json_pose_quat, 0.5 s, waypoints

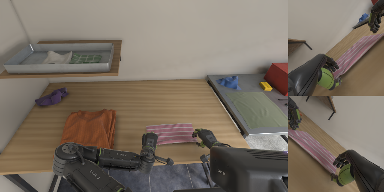R 436 -105 34, 44 11 -89, 87 20 45, 26, tips 15 26 124, 21 67 125, 4 67 125, -13 68 121, -28 70 109. L 432 139 31, 44 -10 -89, -87 21 -45, 26, tips 15 -26 124, 21 -68 125, 4 -67 125, -13 -68 121, -27 -70 109. Base. Camera -46 230 777, 76 -6 -65, -6 -100 1
{"right": {"position": [0.436, -0.105, 0.034], "rotation": [0.143, 0.604, 0.762, 0.184], "gripper": 0.026, "thumb": [0.015, 0.026, 0.124], "index": [0.021, 0.067, 0.125], "middle": [0.004, 0.067, 0.125], "ring": [-0.013, 0.068, 0.121], "little": [-0.028, 0.070, 0.109]}, "left": {"position": [0.432, 0.139, 0.031], "rotation": [0.144, -0.603, 0.764, -0.182], "gripper": 0.026, "thumb": [0.015, -0.026, 0.124], "index": [0.021, -0.068, 0.125], "middle": [0.004, -0.067, 0.125], "ring": [-0.013, -0.068, 0.121], "little": [-0.027, -0.070, 0.109]}, "base": [0.000, 0.000, 0.000]}

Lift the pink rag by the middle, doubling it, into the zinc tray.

{"right": {"position": [0.434, -0.110, 0.050], "rotation": [0.107, 0.591, 0.785, 0.148], "gripper": 0.042, "thumb": [0.015, 0.018, 0.124], "index": [0.021, 0.075, 0.125], "middle": [0.004, 0.075, 0.125], "ring": [-0.013, 0.076, 0.121], "little": [-0.028, 0.078, 0.109]}, "left": {"position": [0.430, 0.143, 0.046], "rotation": [0.113, -0.592, 0.785, -0.148], "gripper": 0.043, "thumb": [0.015, -0.018, 0.124], "index": [0.021, -0.075, 0.125], "middle": [0.004, -0.075, 0.125], "ring": [-0.013, -0.076, 0.121], "little": [-0.027, -0.078, 0.109]}}
